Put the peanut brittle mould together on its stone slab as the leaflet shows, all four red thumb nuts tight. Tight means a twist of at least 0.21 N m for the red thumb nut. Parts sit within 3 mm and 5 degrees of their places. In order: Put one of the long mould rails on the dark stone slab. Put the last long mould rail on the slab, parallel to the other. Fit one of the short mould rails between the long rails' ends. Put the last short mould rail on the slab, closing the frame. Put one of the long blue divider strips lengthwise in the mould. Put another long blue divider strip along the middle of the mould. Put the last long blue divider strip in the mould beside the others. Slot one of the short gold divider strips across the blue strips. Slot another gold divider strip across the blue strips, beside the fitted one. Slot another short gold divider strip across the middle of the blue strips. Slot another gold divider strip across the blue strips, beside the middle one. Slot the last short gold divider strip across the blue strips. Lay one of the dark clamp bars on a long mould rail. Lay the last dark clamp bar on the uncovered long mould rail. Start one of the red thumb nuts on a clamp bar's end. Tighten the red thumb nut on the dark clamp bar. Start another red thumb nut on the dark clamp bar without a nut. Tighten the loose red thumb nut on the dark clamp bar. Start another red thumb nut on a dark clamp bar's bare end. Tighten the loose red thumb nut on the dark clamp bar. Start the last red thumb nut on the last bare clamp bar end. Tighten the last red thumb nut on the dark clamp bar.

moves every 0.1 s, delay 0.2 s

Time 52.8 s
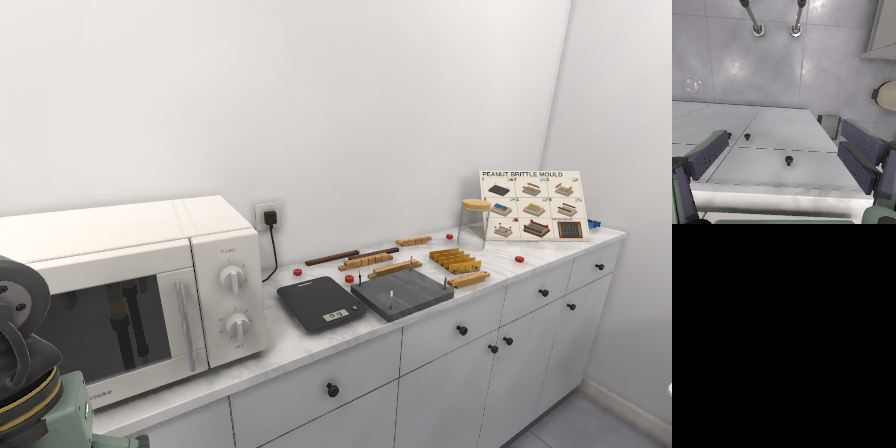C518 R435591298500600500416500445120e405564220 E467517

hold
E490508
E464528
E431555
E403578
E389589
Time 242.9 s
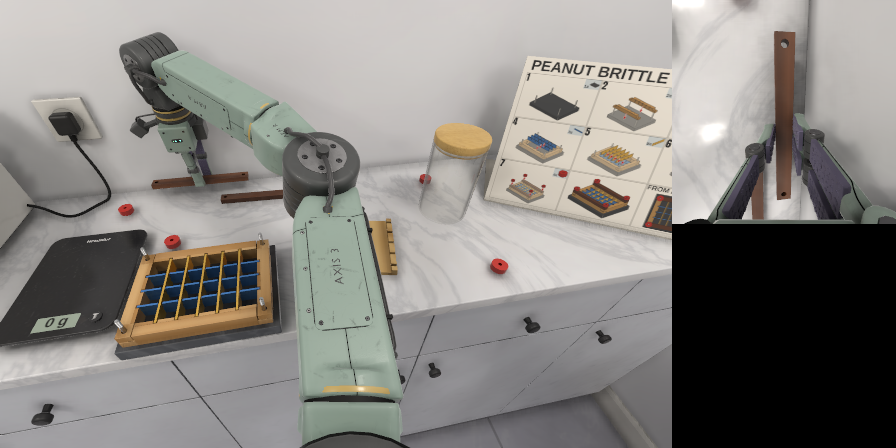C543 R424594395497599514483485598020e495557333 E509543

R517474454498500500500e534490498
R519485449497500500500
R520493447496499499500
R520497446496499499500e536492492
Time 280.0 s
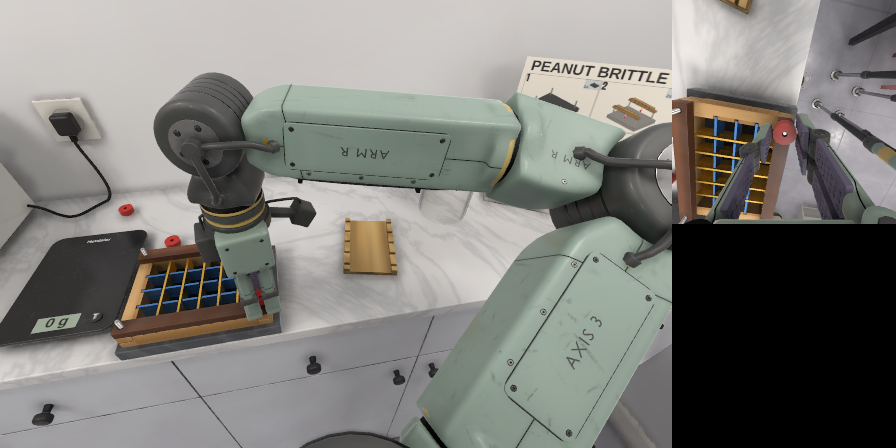C543 R473592313500600500536500407034e562541301 E509543

R500500500500475500500
R500500500500460501500
R500500500500450500500
R500500500500446500500e496520514
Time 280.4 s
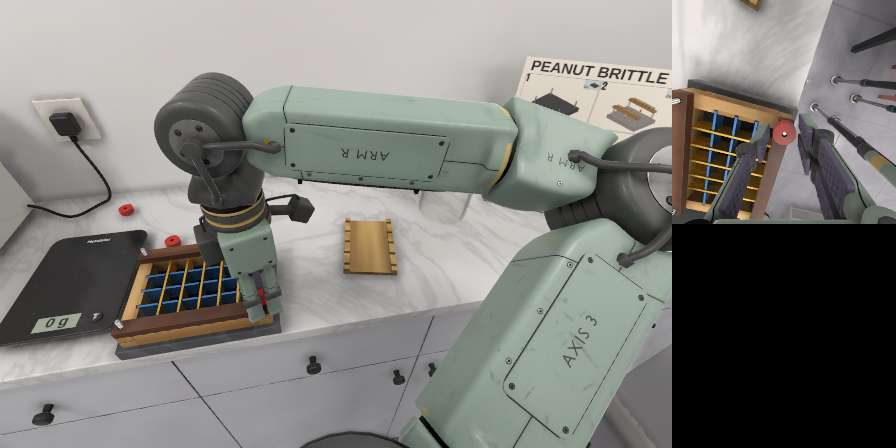C543 R473592313500600500557500418035e562546305 E509543

R499500500500443500500e497507506
R500500499500443500500e499499500
R500500499500443500500e499502502
R500500500500442500500e500502501
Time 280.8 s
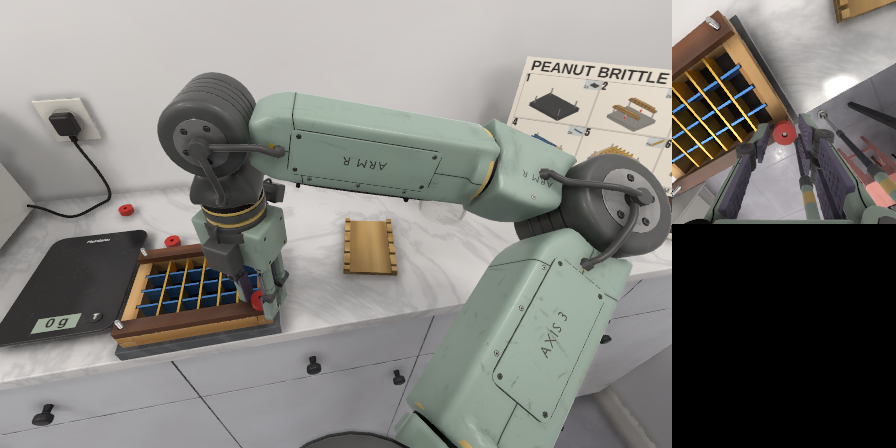C543 R473592313500600500599500484035e561551308 E509543

R500500500500443500500e501497498
R500500499500442500500e502499499
R501500500500443500500e501499499
R500501500500443500500e501503501
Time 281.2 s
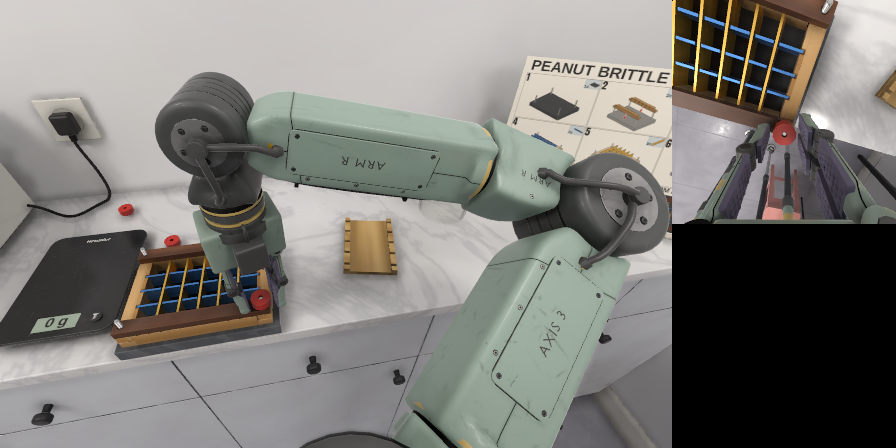C543 R473592312500600500577500564035e561551308 E509543

R500500500500443500500e501502501
R500500500500443500500e502498498
R501500500500443500500e503495496
R501500500500443500500e501500499
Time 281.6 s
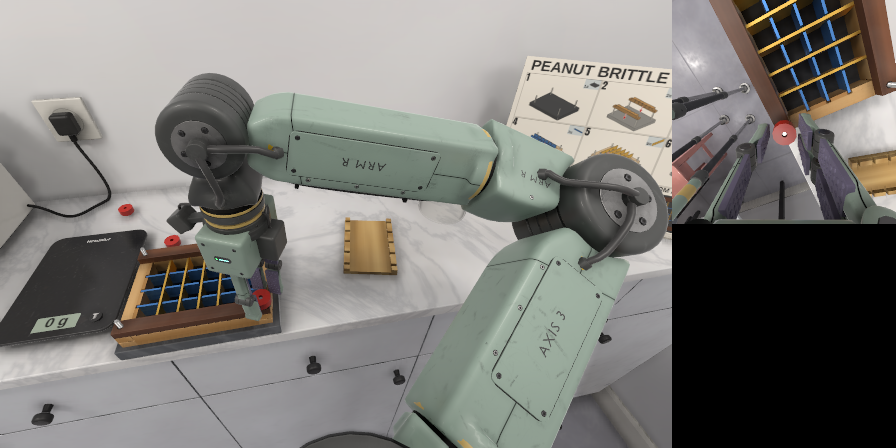C543 R473592312500600500504500600035e561551308 E509543

R500500500500443501500e501504501
R500500500500442500500e501501500
R500500500500442500500e500498499
R500500500500443500500e499498499
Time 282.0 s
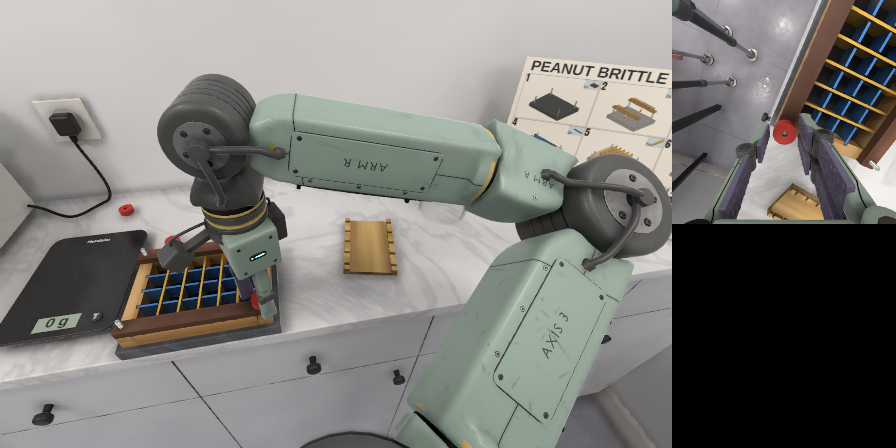C543 R473592312500600500428500569035e561552308 E509543

R500500501500443500500e500502501
R500500501500442500500e500502501
R500500500500443500500e500498499
R500500500500446500500e500501501
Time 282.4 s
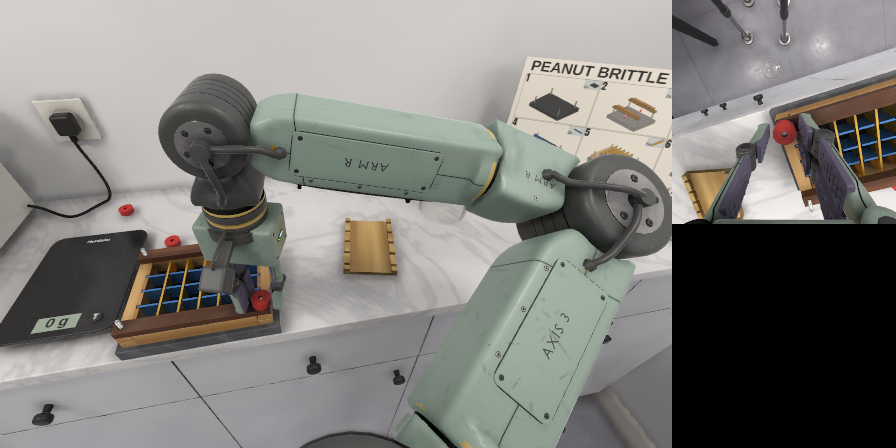C543 R473592313500600500400500493035e561552308 E509543

R500500500500454500500e500501501
R500500500500466500465
R500500500500485500500
hold
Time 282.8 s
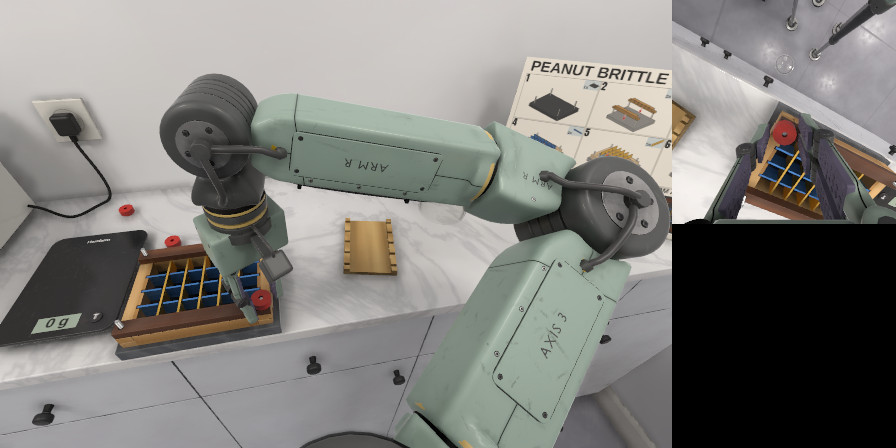C543 R473592313500600500431500427035e561553309 E509543

hold
hold
hold
R500500501500508500500e502491494
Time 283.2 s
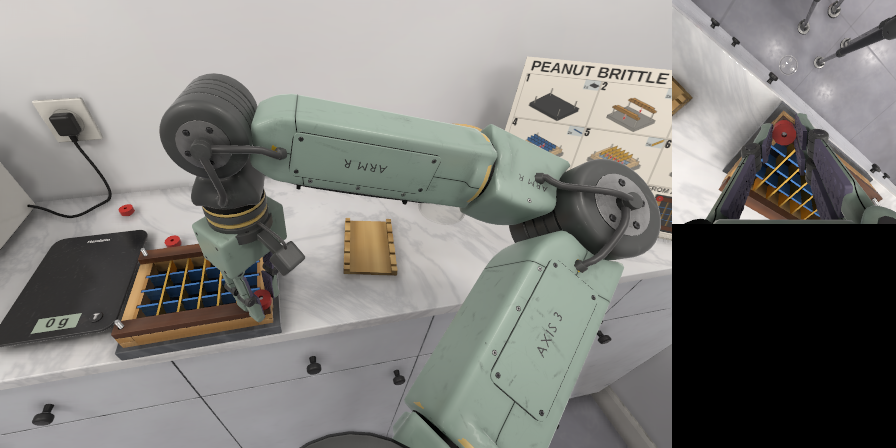C543 R473592312500600500437500422026e561554309 E509543

R500500500500523500500
R500500500500538500500
R501500500500548500500
R501500500500553500500e502482487
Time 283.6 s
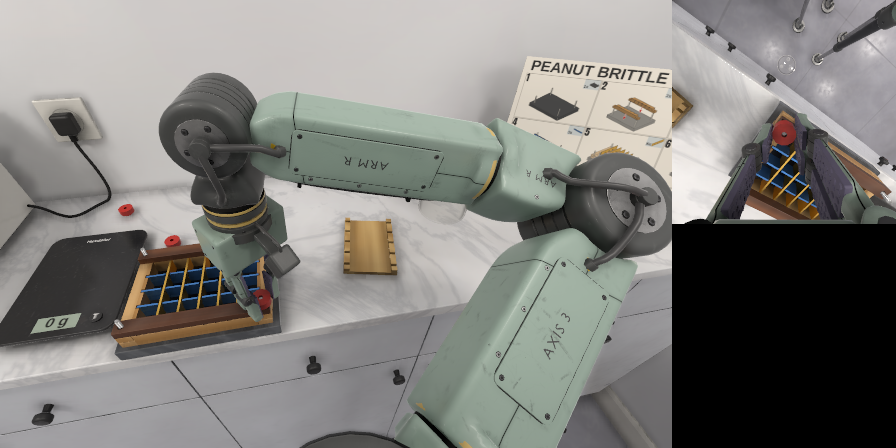C543 R473592312500600500422499438026e562547305 E509543

R500500500500554499500e500494497
R500500500500554499500e499499501
R500500500500555500500e500497498
R500500500500554500500e500498498
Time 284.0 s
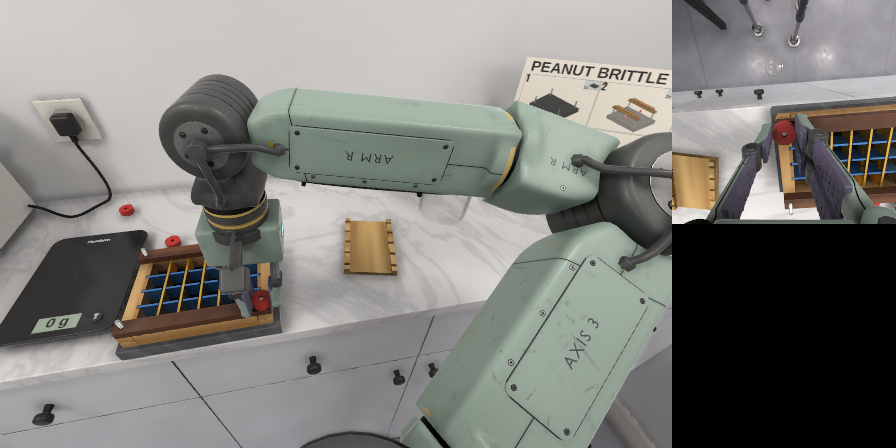C543 R473592312500600500401500510025e562543302 E509543

R501500500500554500500e500501500
R501500500500555500500e500501500
R501500500500556499500e499502503
R500500500500554499500e499501502
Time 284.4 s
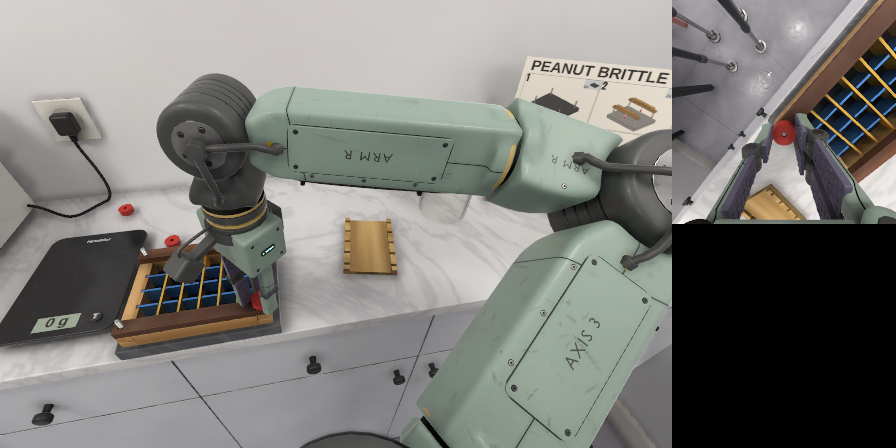C543 R473592312499600500438500578025e563543301 E509543

R500500500500554500500e499500501
R500500500500551500500e499502502
R500500500500548500500e499499500
R500500500500541500500e499502502
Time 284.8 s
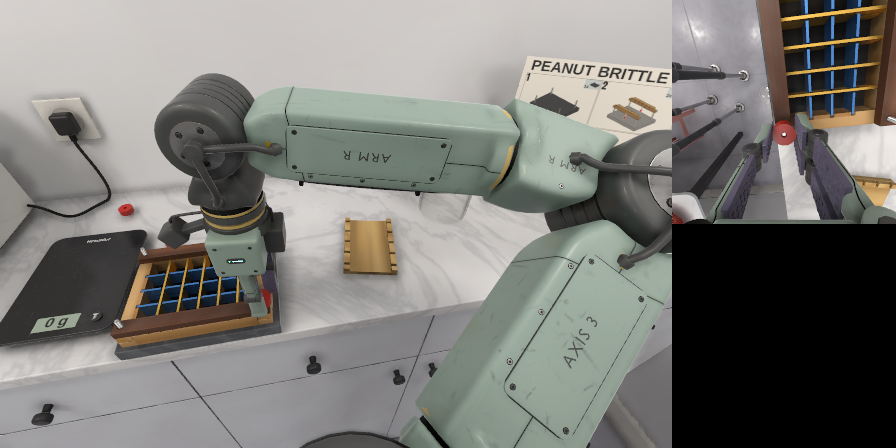C543 R473592312500600500513500599025e562543302 E509543

R500500500500533500500e500500500
R500500500500526500500
R500500500500525500500e500497498
R500500499500525500500e500502502
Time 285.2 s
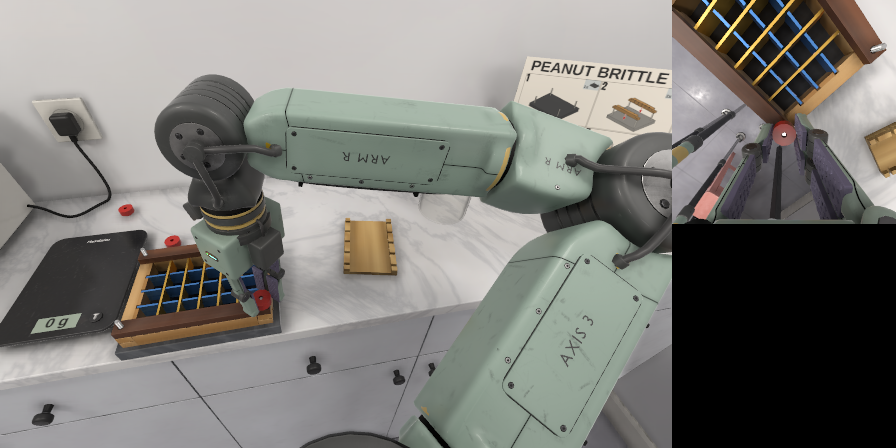C543 R473592312500600500563500578025e562542302 E509543

R500500499499524500500e500500500
R500500499499524500500e500503502
R500500499500525500500e500501501
R500500499500526500500e500500500
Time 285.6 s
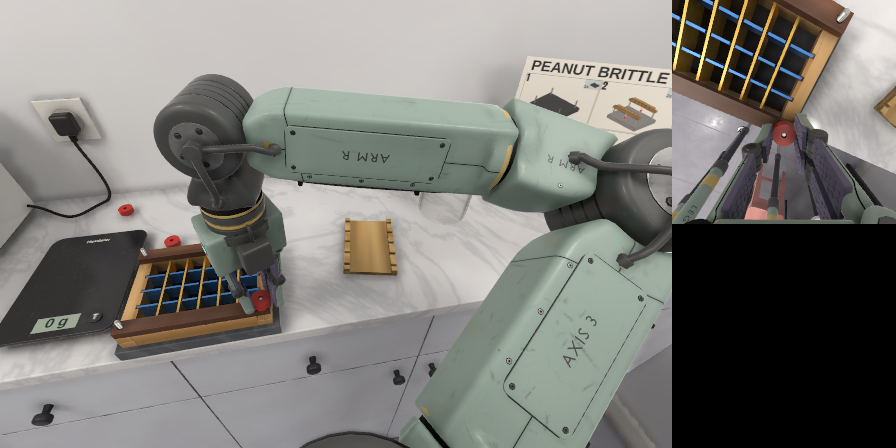C543 R473592313500600500586500551025e562543302 E509543

R500500499499525500500e500502502
R500500499499525500500e500498499
R500500500500525500500e500494496
R500500501500525500500e500501500
